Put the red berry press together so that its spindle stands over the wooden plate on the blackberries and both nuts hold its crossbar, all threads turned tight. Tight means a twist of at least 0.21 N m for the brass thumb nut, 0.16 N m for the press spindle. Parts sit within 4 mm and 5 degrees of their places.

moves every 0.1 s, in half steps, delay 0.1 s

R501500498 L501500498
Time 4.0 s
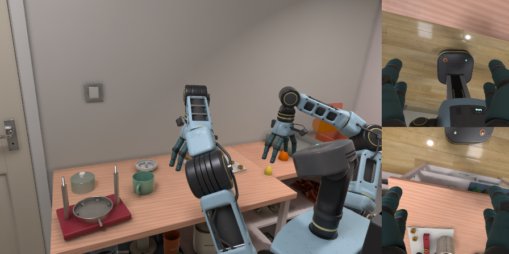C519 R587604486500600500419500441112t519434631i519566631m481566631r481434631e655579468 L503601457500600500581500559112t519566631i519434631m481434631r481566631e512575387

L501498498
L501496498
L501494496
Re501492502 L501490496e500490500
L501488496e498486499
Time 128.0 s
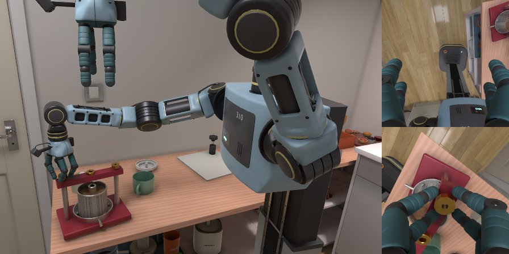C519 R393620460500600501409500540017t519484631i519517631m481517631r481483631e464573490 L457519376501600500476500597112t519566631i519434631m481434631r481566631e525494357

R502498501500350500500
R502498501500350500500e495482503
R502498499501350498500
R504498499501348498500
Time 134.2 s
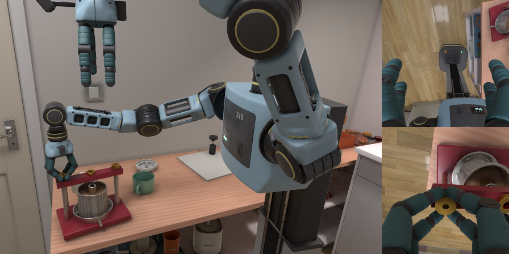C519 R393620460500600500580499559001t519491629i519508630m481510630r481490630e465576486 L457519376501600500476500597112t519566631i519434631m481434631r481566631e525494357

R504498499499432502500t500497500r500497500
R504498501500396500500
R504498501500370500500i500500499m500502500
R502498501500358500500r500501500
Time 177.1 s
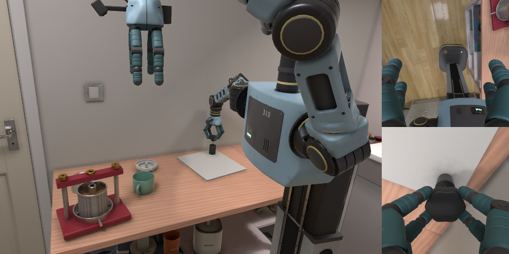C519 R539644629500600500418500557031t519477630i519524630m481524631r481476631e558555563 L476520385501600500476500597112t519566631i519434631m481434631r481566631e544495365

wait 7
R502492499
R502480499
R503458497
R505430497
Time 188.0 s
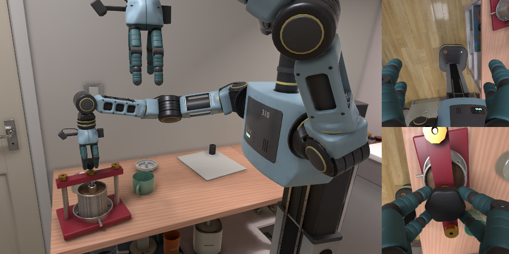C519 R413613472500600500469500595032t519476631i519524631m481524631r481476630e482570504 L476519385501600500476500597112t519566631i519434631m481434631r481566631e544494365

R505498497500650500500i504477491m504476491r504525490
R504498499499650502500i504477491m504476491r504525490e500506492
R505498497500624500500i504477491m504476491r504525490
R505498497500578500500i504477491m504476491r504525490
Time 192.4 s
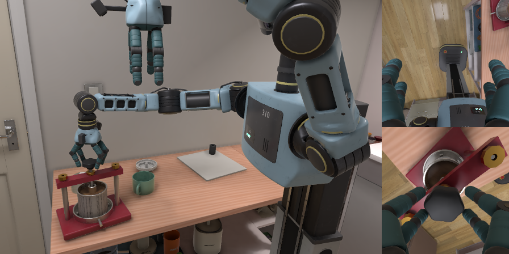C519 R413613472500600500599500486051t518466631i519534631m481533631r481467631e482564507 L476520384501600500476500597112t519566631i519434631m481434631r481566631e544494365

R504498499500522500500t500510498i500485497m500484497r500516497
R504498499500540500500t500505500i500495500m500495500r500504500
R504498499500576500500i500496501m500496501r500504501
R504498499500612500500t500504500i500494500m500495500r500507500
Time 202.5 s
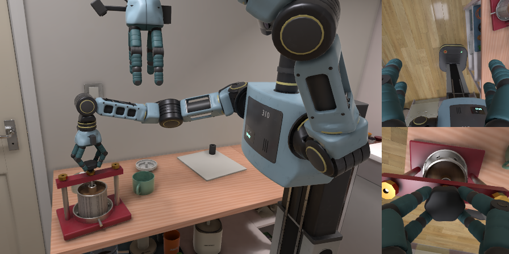C519 R413615472500600500577500564032t519476630i519524630m481523630r481476630e483573502 L476519385501600500476500597112t519566631i519434631m481434631r481566631e544494366

R505500497500478500500t500496500i500504500m500504500r500496500
R505500497500450500500t500494500i500508500m500508500r500494500e499490504
R504498499499410502500t499492500i500509500m500510500r500493500
R502496501499376502500t499494500i500508500m500507500r500495500
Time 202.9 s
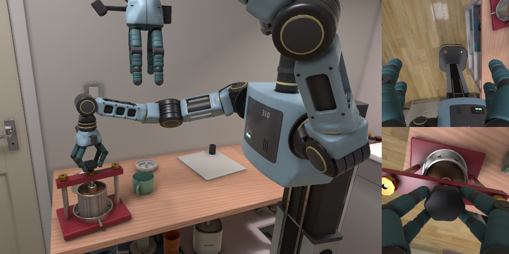C519 R414615472500600500569500572041t519471630i519528631m481527630r481471631e483573502 L476519385501600500476500597112t519566631i519434631m481434631r481566631e544494366

R502498501500356500500t499498501i500503501m500503501
R504498499500350500500
R504498499500348500500
R504498499500350500500i500499500
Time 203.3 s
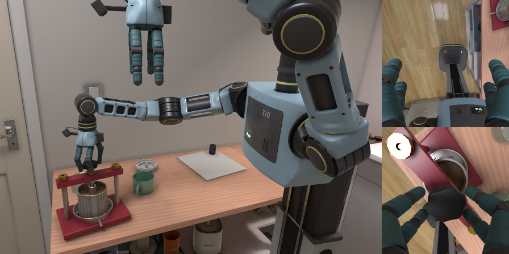C519 R413615472500600500500500600053t518466631i519534631m481534631r481467631e483571504 L476519384501600500476500597112t519566631i519434631m481434631r481566631e544494365

R502498501500350500500e499484504
R502498501500350500500
R502498501500348500500
R504498501500348500500
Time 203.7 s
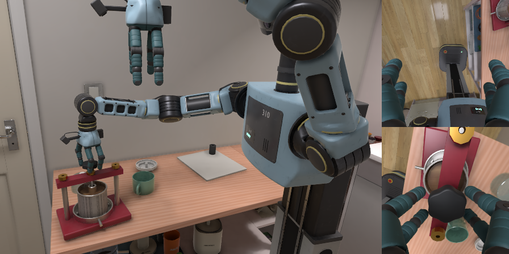C519 R413615472500600500423500564051t518466631i519534631m481533631r481467631e483569505 L476520384501600500476500597112t519566631i519434631m481434631r481566631e544494365

R504498499500348500500
R504498499500350500500
R504498499500350500500
R502498501500350500500e498486499
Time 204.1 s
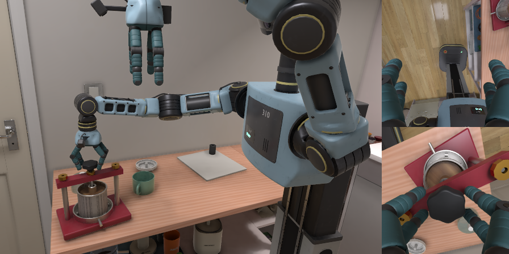C519 R414615472500600500402500482051t518466631i519533631m481533631r481467631e482568506 L476519384501600500476500597112t519566631i519434631m481434631r481566631e544494365

R502498501500350500500
R502498501502350501500
R504500499502348501500
R504498499500348500500
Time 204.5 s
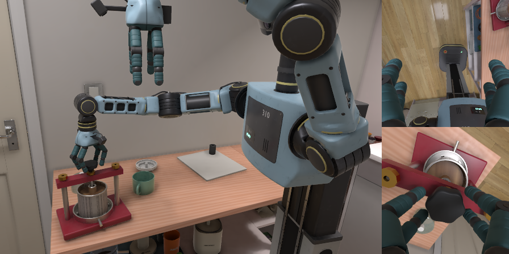C519 R413615472500600500450500413051t518466631i519533631m481533631r481467631e482567506 L476519384501600500476500597112t519566631i519434631m481434631r481566631e544494366

R504498499500348500500
R504498499500350500500
R504498499500350500500e499490498
R504498499500350500500
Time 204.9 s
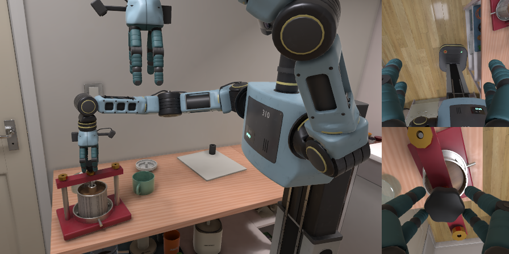C519 R413615472500600500535500406051t518466631i519533631m481533631r481467631e482566507 L476519384501600500476500597112t519566631i519434631m481434631r481566631e544494366

R502498501500348500500
R502498501501374502500
R502498499501422502500
R504498499
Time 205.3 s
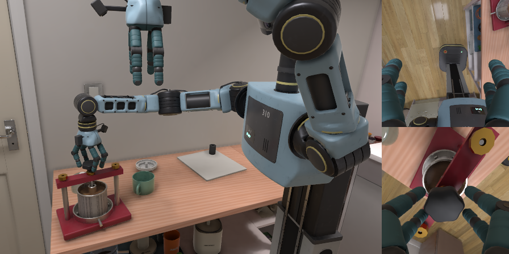C519 R413615472500600500594500465051t518466631i519533631m481533631r481467631e482565507 L476520384501600500476500597112t519566631i519434631m481434631r481566631e544494365

R504498499500490500500
hold
hold
hold
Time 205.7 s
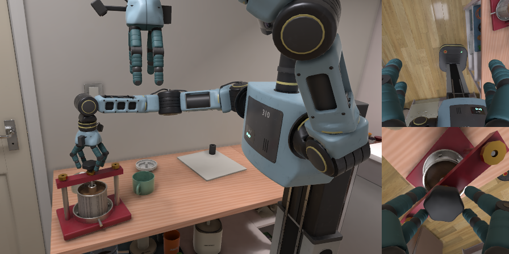C519 R413615472499600500598501480051t518466631i519533631m481533631r481467631e482565507 L476519384501600500476500597112t519566631i519434631m481434631r481566631e544494365

R504498501500506500500t500506500i500494500m500494500r500506501
R504498501500510500500t500503499i500496499m500496499r500504500
R504500501500524500500t500511498i500483497m500483497r500516497
R502500499500540500500t500505500i500495500m500495500r500505500
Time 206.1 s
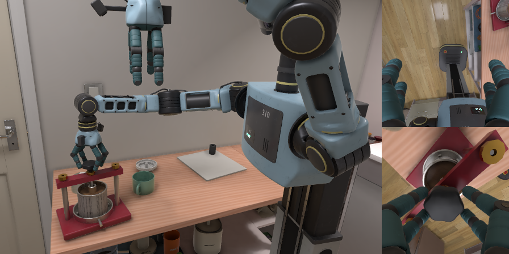C519 R413615472500600500597500476044t518470631i519530631m481529631r481470631e482565507 L476520384501600500476500597112t519566631i519434631m481434631r481566631e544494365

R502500499500576500500t500501501i500496501m500496501r500499501e498494493
R504498499500610500500t500505499i500492498m500492498r500509498
R504500499500636500500t500515495i500478492m500477492r500524492
R504500499500648500500t500524491i500467484m500466484r500537483
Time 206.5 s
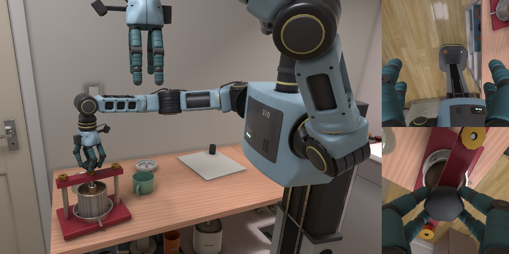C519 R413615472499600500577500436035t518473631i519524631m481524631r481473631e482564507 L476519384500600500476500597112t519566631i519434631m481434631r481566631e544494365

R504500499500650500500t500523491i500467484m500466483r500537483
R504500499498650499500t500522492m500467484r500535484
R506500500498650499500
R506500500500650500500m500467484
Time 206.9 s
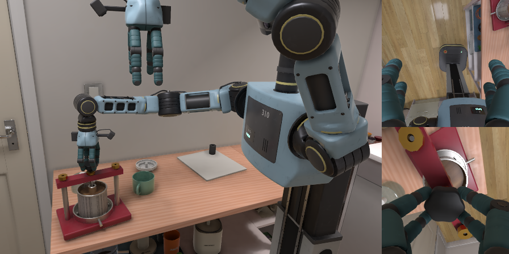C519 R413615472500600500501500400031t519475630i519523630m481523630r481475630e482566507 L476520384501600500476500597112t519566631i519434631m481434631r481566631e544494365

R506500500500650500500
R506500500500650500500e502504494
R506500500498650499500
R506500500498650499500
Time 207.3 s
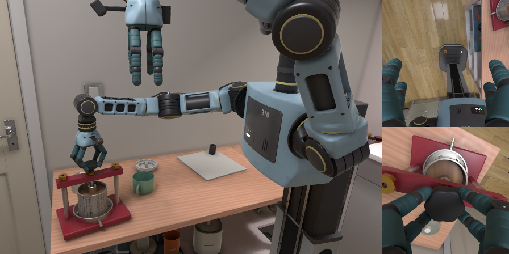C519 R413616472499600500424500435031t519476630i519523630m481523630r481475630e482567506 L476520384501600500476500597112t519566631i519434631m481434631r481566631e544494365

R507500498498650499500
R507500498500650500500
R507500498500650500500
R507500498500650500500
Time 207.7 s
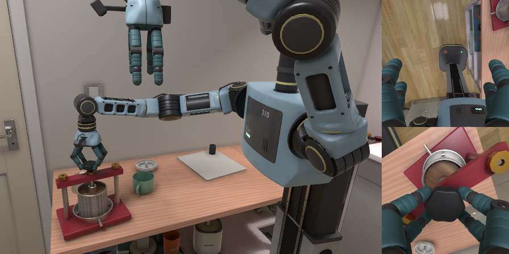C519 R413616472500600500401500516031t519476630i519523630m481523630r481475630e482569505 L476520385501600500476500597112t519566631i519434631m481434631r481566631e544494365

R507500498498650499500e500506492
R507500498498650501500
R507500498499648502500
R507500498500648500500
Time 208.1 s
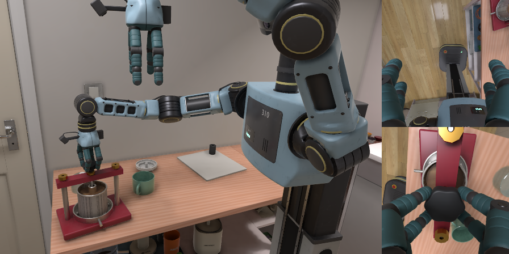C519 R413616472500600500448500586031t519476630i519523630m481523630r481475630e483570505 L476519385501600500476500597112t519566631i519434631m481434631r481566631e544494365

R507500498500650500500
R507500498498650499500e501508490
R505500495499650502500
R505500497500642500500
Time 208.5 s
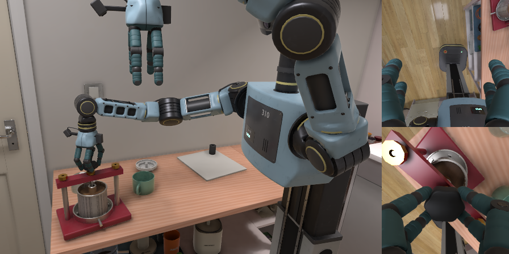C519 R413616472500600500532500595031t519475630i519523630m481523630r481475630e483572503 L476520385501600500476500597112t519566631i519434631m481434631r481566631e544494365

R505500497500602500500
hold
R505498497
R505498497499504502500
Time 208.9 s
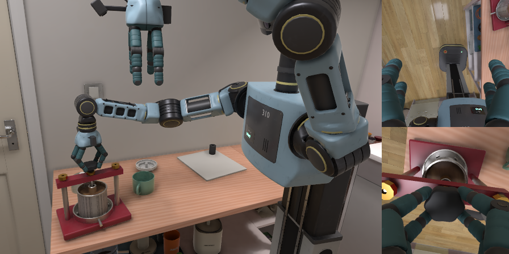C519 R413616472500600500577500564031t519475630i519523630m481523630r481475630e483573502 L476520384501600500476500597112t519566631i519434631m481434631r481566631e544494365

hold
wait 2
R505498497500498500500t499511497i500482494m500482494r500518494
R505498497500494500500t500501500i500501500m500501500r500501500
R505498497500484500500t500498500i500502500m500502500r500498500
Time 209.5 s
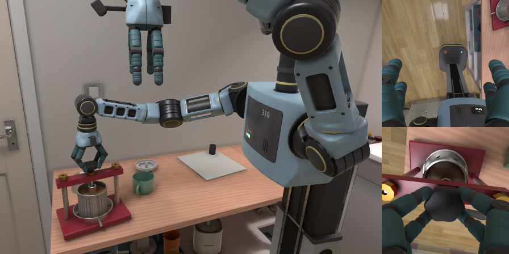C519 R413616472500600500577500563032t519475630i519523630m481523630r481475630e483574502 L476520385501600500476500597112t519566631i519434631m481434631r481566631e544494365

R505498497500468500500t500496500i500504500m500504500r500496500
R505500497502432501500t500493500i500507500m500508500r500494500
R504500499501396502500t499492500i500509500m500510500r500493500
R502498499499372502500t499494501m500507500r500495500e496484507
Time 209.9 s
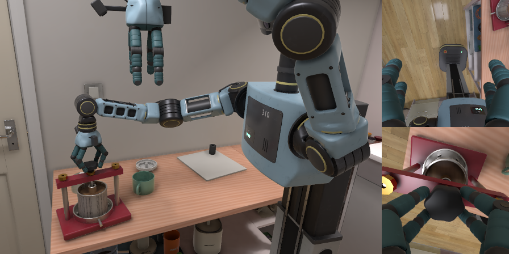C519 R414616472500600500566500575041t519471630i519528630m481527631r481471631e483573502 L476519385501600500476500597112t519566631i519434631m481434631r481566631e544494365

R502498501500362500500t499498501i500504501m500503501
R502496501500360500500i500501501
R504498499500358500500
R504498499500358500500t500501500
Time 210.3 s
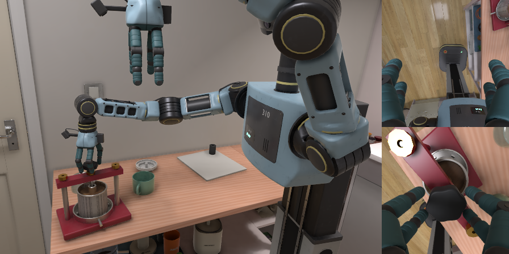C519 R413616472500600500495500600053t518466631i519534631m481534631r481466631e483571504 L476520384501600500476500597112t519566631i519434631m481434631r481566631e544494365

R504498499500358500500
R504498501500358500500
R502498501500358500500
R502498501500358500500
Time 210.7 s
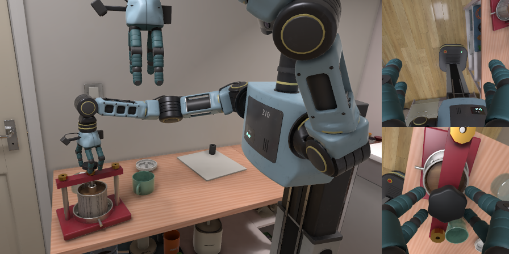C519 R414616472500600500424500565052t518466631i519534631m481534631r481466631e483570505 L476520384501600500476500597112t519566631i519434631m481434631r481566631e544494365

R502498499500358500500e499486502
R504498499500358500500
R504498499500358500500
R504498501500360500500
